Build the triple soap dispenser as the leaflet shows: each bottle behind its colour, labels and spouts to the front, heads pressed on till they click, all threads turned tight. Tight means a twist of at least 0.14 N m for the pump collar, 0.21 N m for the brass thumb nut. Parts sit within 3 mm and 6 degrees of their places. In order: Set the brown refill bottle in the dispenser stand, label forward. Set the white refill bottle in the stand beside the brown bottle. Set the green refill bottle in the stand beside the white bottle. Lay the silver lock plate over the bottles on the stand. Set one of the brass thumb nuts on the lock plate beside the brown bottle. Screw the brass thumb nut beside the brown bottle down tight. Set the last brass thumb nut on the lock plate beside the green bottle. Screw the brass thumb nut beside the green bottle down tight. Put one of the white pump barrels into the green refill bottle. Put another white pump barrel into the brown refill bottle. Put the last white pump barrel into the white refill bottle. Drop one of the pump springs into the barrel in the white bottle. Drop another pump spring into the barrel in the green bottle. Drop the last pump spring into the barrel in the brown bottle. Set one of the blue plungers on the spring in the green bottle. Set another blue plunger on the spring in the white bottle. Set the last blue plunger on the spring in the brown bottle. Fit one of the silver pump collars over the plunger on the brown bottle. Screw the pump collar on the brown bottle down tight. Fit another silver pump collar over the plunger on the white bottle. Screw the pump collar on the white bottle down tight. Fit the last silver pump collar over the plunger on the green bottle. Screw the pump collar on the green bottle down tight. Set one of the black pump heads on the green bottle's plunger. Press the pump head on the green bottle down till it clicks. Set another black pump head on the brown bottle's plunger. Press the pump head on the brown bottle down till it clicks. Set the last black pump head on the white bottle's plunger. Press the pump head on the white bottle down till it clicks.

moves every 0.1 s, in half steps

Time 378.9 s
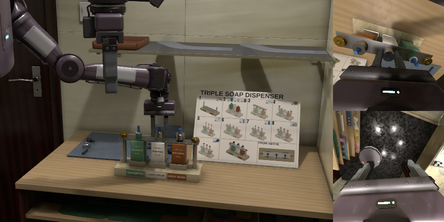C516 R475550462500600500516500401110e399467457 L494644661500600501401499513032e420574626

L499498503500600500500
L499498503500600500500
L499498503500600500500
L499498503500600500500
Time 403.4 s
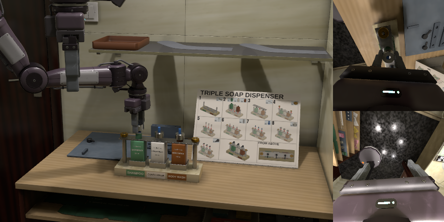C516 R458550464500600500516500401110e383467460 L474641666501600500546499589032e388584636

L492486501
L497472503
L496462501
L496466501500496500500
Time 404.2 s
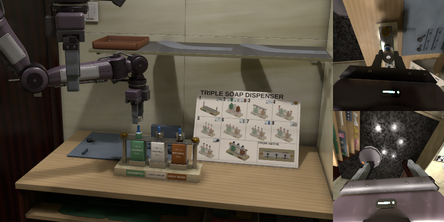C516 R458550464500600500516500401110e383467460 L474632666500600500533499594032e388584636

L496494508500468500500
L496492506499470498500
L496492506499474498500
L497494503500480500500
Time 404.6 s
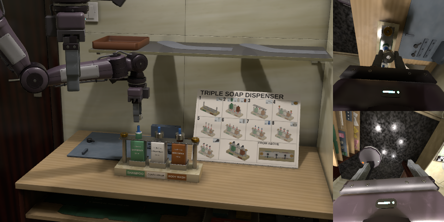C516 R458550464500600500516500401110e383467460 L474631668501600500512499599032e388584636

L497496503500484500500
hold
hold
hold
hold
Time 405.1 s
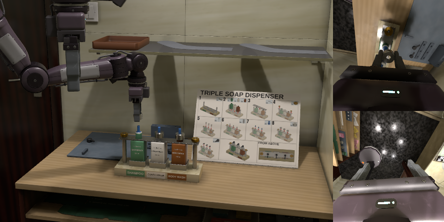C516 R458550464500600500516500401110e383467460 L474631668501600501507499600032e388584637

L500500500501506502500
L502500499503514503500
L504500499503522503500
L505502496504528505500
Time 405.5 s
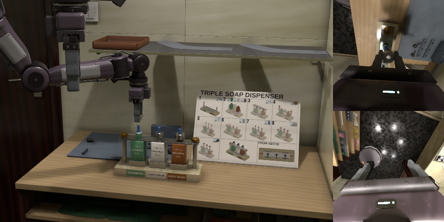C516 R458550464500600500516500401110e383467460 L474631667499600502514498599032e389583637

L507502495503532508500
L507502495503534508500
L507502495502532506500
L507500495502532506500
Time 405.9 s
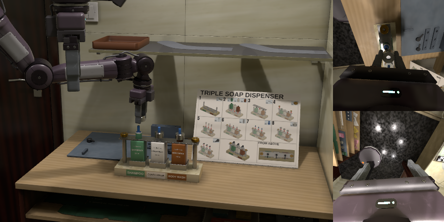C516 R458550464500600500516500401110e383467460 L477632666494600506541497591032e392581639

L505500496503532508500
L505502496502528506500
L503502497499522504500
L502500499499516504500
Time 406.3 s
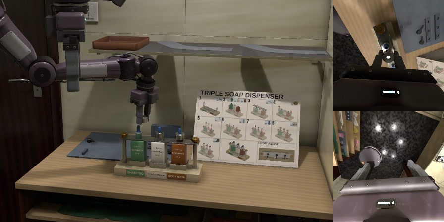C516 R458550464500600500516500401110e382467459 L479632665491599508560499580032e395579639

L500498500501508502500
hold
hold
hold
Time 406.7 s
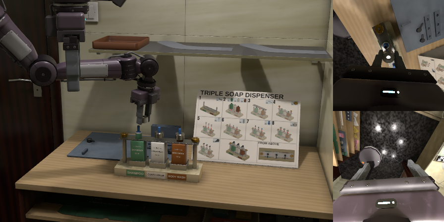C516 R458550464500600500516500401110e382467459 L479632665490599509563499578032e395579640

L484508504498500501500
L474518505499500503500
L474522505
L481524505
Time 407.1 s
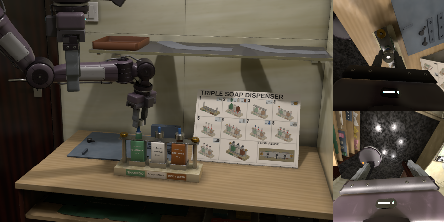C516 R458550464500600500516500401110e382467459 L475636665489599509563500578032e392581640

L489522504
L494522502
L498520501
L498516501500502500500
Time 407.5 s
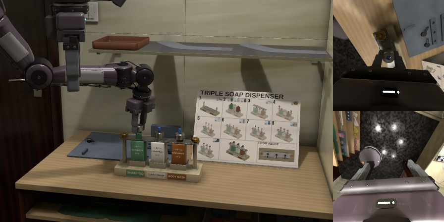C516 R458550464500600500516500401110e383467460 L474641665489599509563500578032e392581640

L498510501500516500500
L497506503500530500500
L497506503499534498500
L497506503499536498500
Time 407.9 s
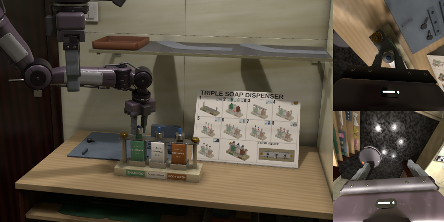C516 R458550464500600500516500401110e382467459 L474643666491599511578500562032e391582640

L499504503500536500500
L498506501500532500500
L496504501500520500500
hold
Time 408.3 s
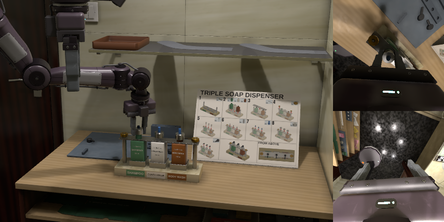C516 R458550464500600500516500401110e383467460 L474644666494599512589500546032e389582641

hold
L496502501500500500510
hold
hold
hold
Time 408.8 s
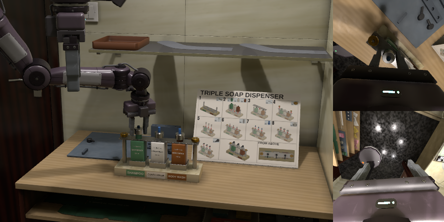C516 R458550464500600500516500401110e383467460 L474644666493599512589500545042e389582641

hold
L498496501495500498500
L499494498492500495500
L499494496489500493500
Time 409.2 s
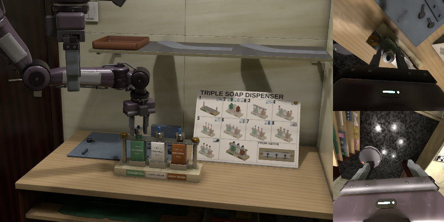C516 R458550464500600500516500401110e383467460 L475644665496600508589500546042e389583640

L499492498486500492500
L500492500488500491500
L498494501492492495500
L496498501495454498500
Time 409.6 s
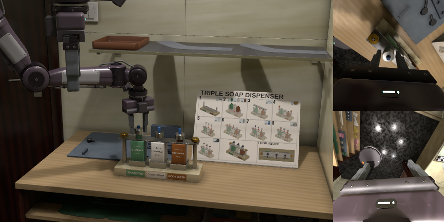C516 R458550464500600500516500401110e383467460 L475642665501600501588499548042e388584638

L498498501497414499500
L498500501500398500500
L498498501502394499500
L496498501502394499500
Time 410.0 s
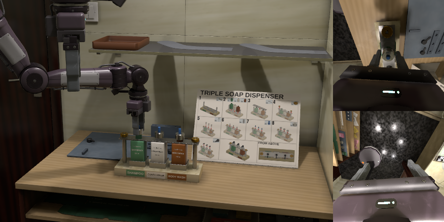C516 R458550464500600500516500401110e383467460 L475642665501600501523499597042e388584635

L496498501500396500500
L496500501500396500500
L498500501500394500500
L498498501500394500500e529484492
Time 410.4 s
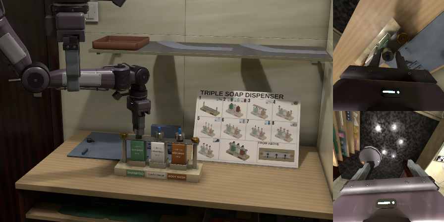C516 R458550464500600500516500401110e383467460 L475642665500600501444499583042e390583634

L498498501500396500500
L497500503500396500500
L496498501500394500500
L496498501500394500500
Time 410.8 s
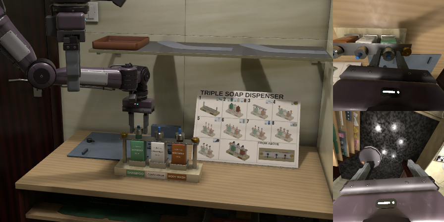C516 R458550464500600500516500401110e383467460 L475642665499600501401499516042e396580632

L496498501500396500500
L496498501500396500500
L496498501500402500500
L496498501500440500500
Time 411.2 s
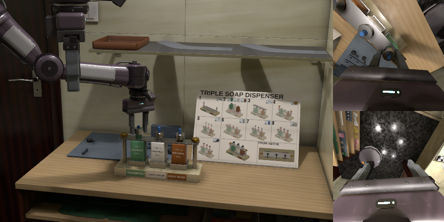C516 R458550464500600500516500401110e382467460 L475642665499600500417499445042e403574629

hold
hold
L496498501500502500486
hold
L496498501500500500500
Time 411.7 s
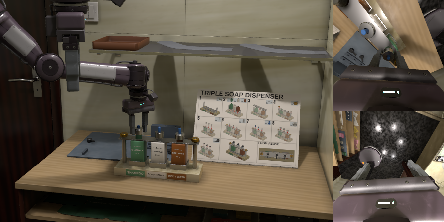C516 R458550464500600500516500401110e382467460 L475642665499600500418499442042e404574629

hold
hold
hold
L496498501500508500500
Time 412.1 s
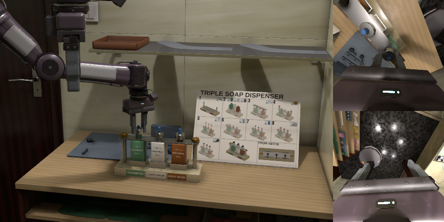C516 R458550464500600500516500401110e382467460 L475642665499600500418499442032e404574629

L496498501500546500500
L496500501500586500500
L496500501500604500500
L496500501500608500500
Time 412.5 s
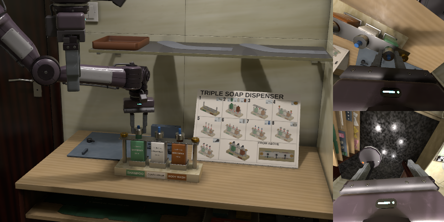C516 R458550464500600500516500401110e382467460 L475642665499600501400499494032e399577631

L496500501500608500500
L496500501500606500500
L496500501500606500500
L496500501500608500500
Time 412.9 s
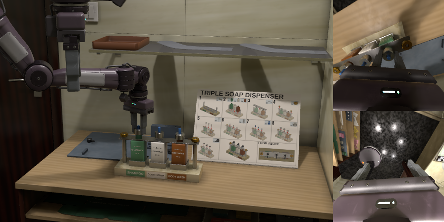C516 R458550464500600500516500401110e382467460 L475643665500600501428499569032e393582633

L496500501500608500500
L496500501500606500500
L496500501500606500500
L497500503500608500500
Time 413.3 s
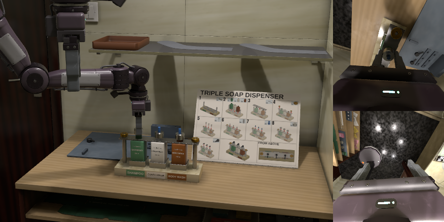C516 R458550464500600500516500401110e382467460 L475643665501600501503499600032e389584634

L497500503500608500500
L497500503500606500500
L497500503500606500500
L497500503500606500500
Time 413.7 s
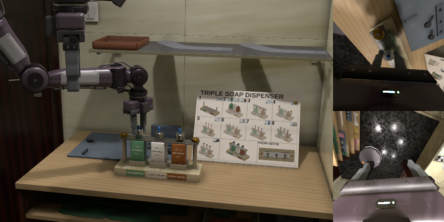C516 R458550464500600500516500401110e383467460 L475643665501600500576499565032e388584636

L497498503500606500500
L497498503500600500500
L497498503499562498500
L497498503499520498500
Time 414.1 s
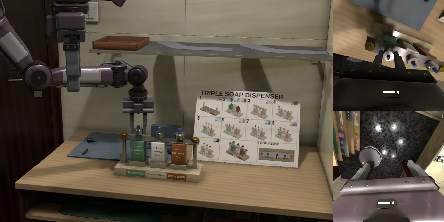C516 R458550464500600500516500401110e383467460 L475643665501600499600499503032e389583639

hold
hold
L497498503500498500510
L497498503500498500509
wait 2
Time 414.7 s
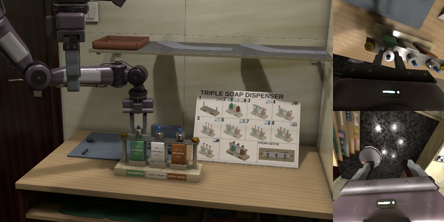C516 R458550464500600500516500401110e382467460 L475643665501600499600499502032e390583639

hold
hold
L498500501500476500500
L498500501500436500500
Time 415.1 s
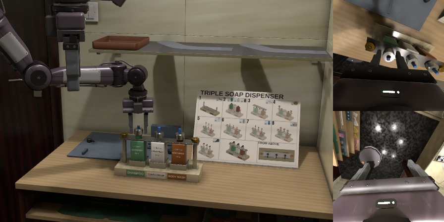C516 R458550464500600500516500401110e383467460 L475643665501600499599499510041e389583639

L497498499500408500500
L498498501500400500500
L498498501500400500500
L496500501500400500500
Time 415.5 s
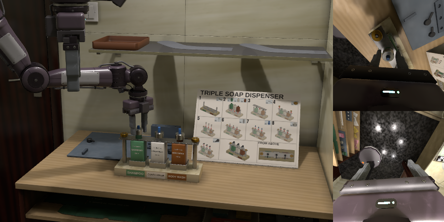C516 R458550464500600500516500401110e383467460 L475643665501600500566500575041e388584636

L496500501502398499500
L498498501502398499500
L498498501500400500500
L497498503500400500500
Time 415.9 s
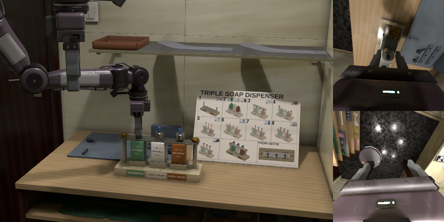C516 R458550464500600500516500401110e383467460 L475643665501600501493499600041e389584635

L496500501500400500500
L498500501500400500500e527484492
L498498501500398500500
L496498501500398500500
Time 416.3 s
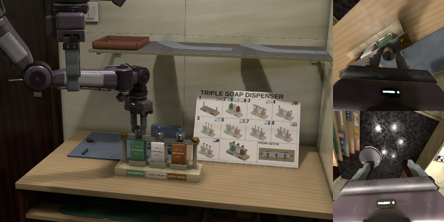C516 R458550464500600500516500401110e383467460 L475643665500600501432499573041e393582633

L496498501500400500500
L496498501500400500500
L496498501500400500500
L496498501500400500500
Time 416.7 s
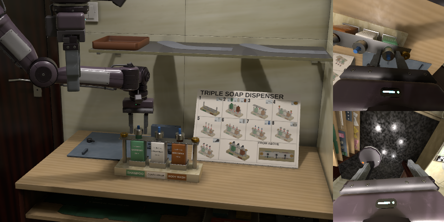C516 R458550464500600500516500401110e383467460 L475643665499600501400499493041e399578631

L498498501500400500500
L496498501500398500500
L496498499500400500500
L496498501501400502500
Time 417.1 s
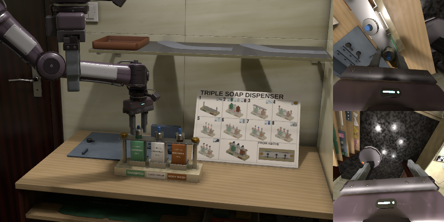C516 R458550464500600500516500401110e382467460 L475643665499600500434499425041e405572628

L498498501500400500500
L498498501500400500500
L496500499500422500500
L496498501500464500500
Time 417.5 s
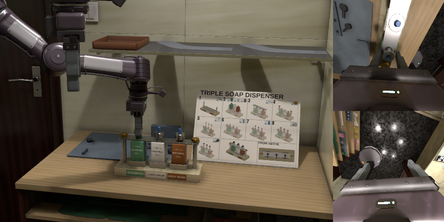C516 R458550464500600500516500401110e382467460 L475643665499600499500499400041e410567625

hold
hold
L497498503500502500487
hold
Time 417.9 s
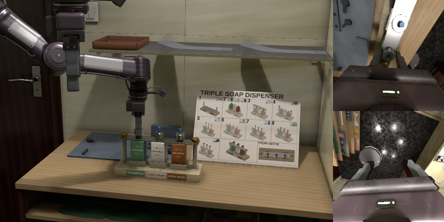C516 R458550464500600500516500401110e382467460 L475643665499600499503499400041e410567626

hold
hold
hold
L496498501
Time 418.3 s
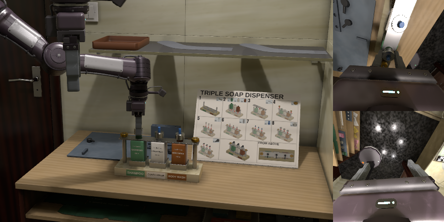C516 R458550464500600500516500401110e382467460 L475643665499600499503499400032e410566626

hold
L496498501500500500495
L496498501500522500500
L496498501500564500500
L496498501500592500500
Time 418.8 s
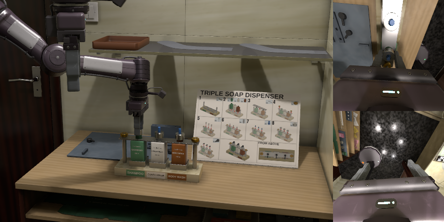C516 R458550464500600500516500401110e382467460 L475643665499600500470499404032e409568626

L496498501499600498500e479522512
L497498503499602498500
L497498503500602500500
L497498503500600500500
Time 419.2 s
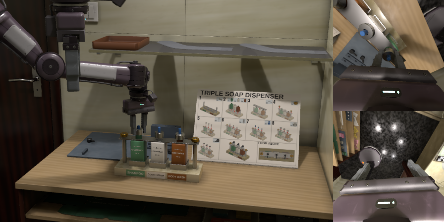C516 R458550464500600500516500401110e382467459 L475643665499600500411499453032e404573628

L497498503500600500500
L497498503500600500500
L497498503500600500500
L497498503500600500500
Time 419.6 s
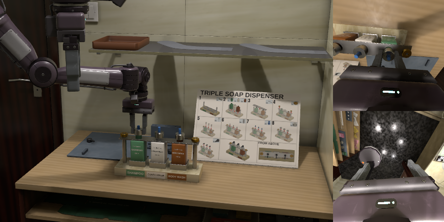C516 R458550464500600500516500401110e383467459 L475643665499600501404499529032e397579631

L497498503500600500500
L497498503500600500500
L497498503502602499500
L497498503502600499500
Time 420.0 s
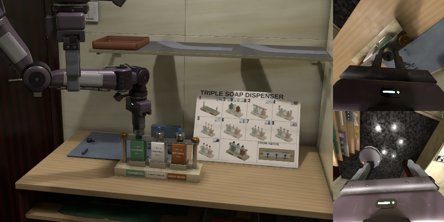C516 R458550464500600500516500401110e383467459 L475643665500600501453499588032e392582633

L497498503500600500500
L497498503500600500500
L497498503500600500500
L497498503500600500500
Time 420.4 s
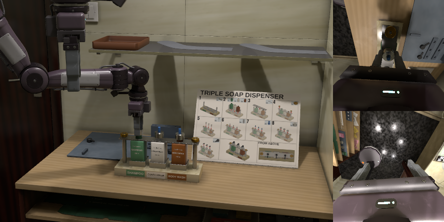C516 R458550464500600500516500401110e383467459 L475643665501600500529499596032e389584635

L496498501500600500500
L498498501500600500500
L498498501500600500500
L496498501499600498500
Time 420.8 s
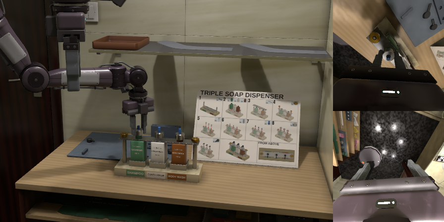C516 R458550464500600500516500401110e383467459 L475643665501600500588499548032e388584637

L496498501499600498500
L498498501500600500500
L498498501500600500500
L496498501500600500500
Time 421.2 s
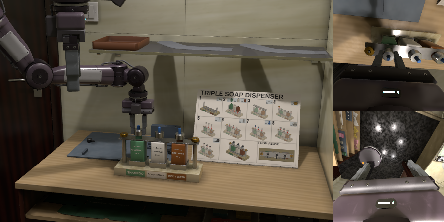C516 R458550464500600500516500401110e382467459 L475643665500600499598499481032e390582640

L496498501500600500500
L496498501500576500500e515486518
L496498501500536500500
hold
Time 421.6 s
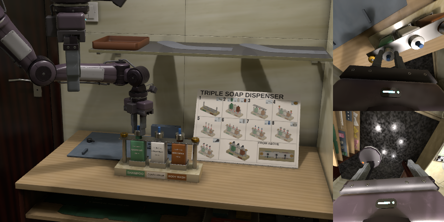C516 R458550464500600500516500401110e382468459 L475643665500600499574500432032e392580644

hold
hold
L496498501498498501510
L496498501498498501509
L496498501500500500500
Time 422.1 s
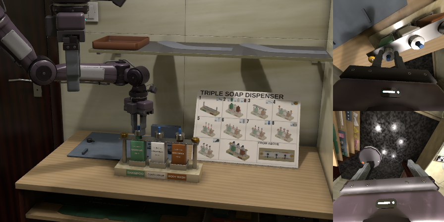C516 R458550464500600500516500401110e382467460 L475643665500600499574499433032e392579644

hold
hold
hold
L498500501500476500500
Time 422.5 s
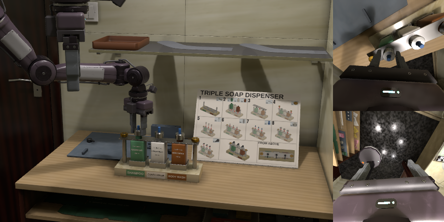C516 R458550464500600500516500401110e383467460 L475643665500600499576500435041e392579644

L498498501500434500500
L497498499500408500500
L497498499499402498500
L496498501502400499500
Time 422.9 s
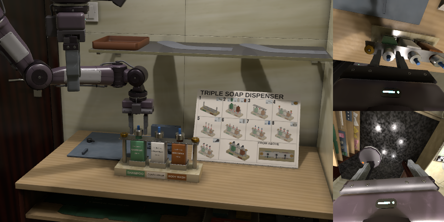C516 R458550464500600500516500401110e383467460 L475643665501600499600499499041e390582640

L498498501500398500500
L498500501500400500500
L499500503500400500500
L498498501500400500500
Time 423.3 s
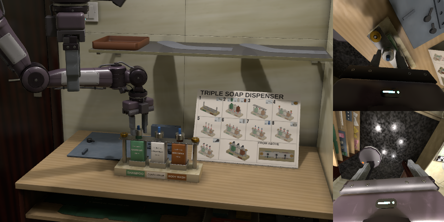C516 R458550464500600500516500401110e383467460 L475643665501600500571499570041e388584637

L496498501500400500500
L496500501502402499500
L496500501502400499500
L498498501500400500500
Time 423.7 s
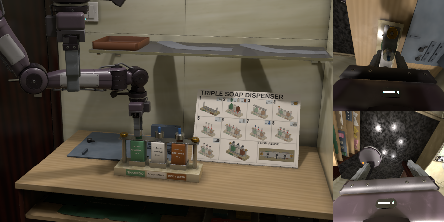C516 R458550464500600500516500401110e383467460 L475644665501600501502499600041e388585635

L499498503500400500500
L499498503500400500500
L496500501500400500500e529482492
L496498501500400500500
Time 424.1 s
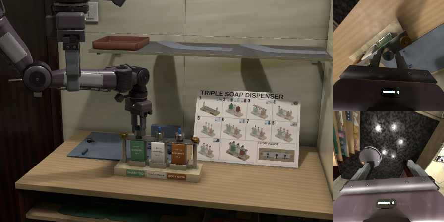C516 R458550464500600500516500401110e383467460 L475644665500600501431499572041e392582633

L496498501500400500500
L496498501500400500500
L496498501500400500500
L496500501500400500500
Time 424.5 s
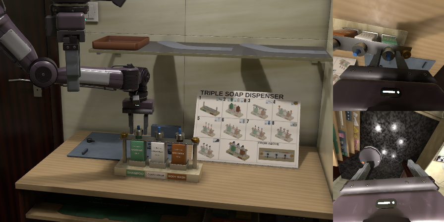C516 R458550464500600500516500401110e383467459 L475643665499600501400499502041e398578631

L498498501500400500500
L496498501500400500500
L496498501500400500500
L496498501500400500500
